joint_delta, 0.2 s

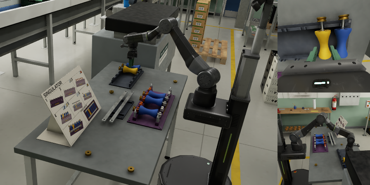R joints 20 59 51 0 70 -20, 663 -287 82, 0 0 -100, 0 -100 0, 45. Torso joints 484. Base. Camera 82 1790 916, 21 -87 -44, -96 -28 9

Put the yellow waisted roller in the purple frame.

R499528507500465501500 B500500500
